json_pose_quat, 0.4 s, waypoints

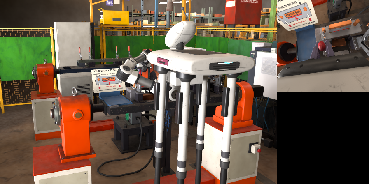R 708 55 1238, 69 2 -72, 1 -100 -2, 19. Base. Camera -1309 882 1602, 90 -36 -24, -37 -93 0
{"arm": {"position": [0.708, 0.055, 1.238], "rotation": [0.009, -0.928, -0.002, -0.373], "gripper": 0.019}, "base": [0.000, 0.000, 0.000]}

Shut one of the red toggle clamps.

{"arm": {"rotation": [0.009, -0.928, -0.002, -0.372], "gripper": 0.051}}
